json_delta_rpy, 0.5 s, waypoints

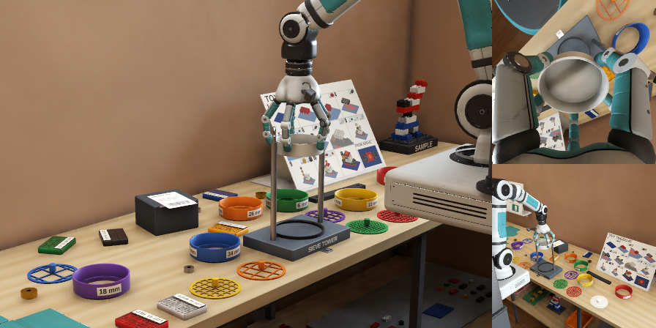R 477 83 244, 0 0 -100, 100 -2 0, 106, tips 0 -63 146, 58 -19 146, 35 48 146, -36 49 146, -59 -20 146. Base. Camera -638 1494 646, 65 -72 -25, -74 -67 0

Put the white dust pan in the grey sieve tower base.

{"arm": {"position": {"x": -0.3, "y": -0.1, "z": -129.0}, "rotation": {"roll": 0.0, "pitch": -0.2, "yaw": 0.0}, "grip": 0.58, "thumb": {"thumb_x": 0.0, "thumb_y": 10.9, "thumb_z": -0.8}, "index": {"index_x": -16.8, "index_y": 5.9, "index_z": -1.9}, "middle": {"middle_x": -10.1, "middle_y": -13.8, "middle_z": -2.0}, "ring": {"ring_x": 10.5, "ring_y": -14.3, "ring_z": -2.0}, "little": {"little_x": 17.0, "little_y": 5.8, "little_z": -1.2}}, "base": {"forward": -0.1, "left": 0.0, "turn_left": 0.0}}
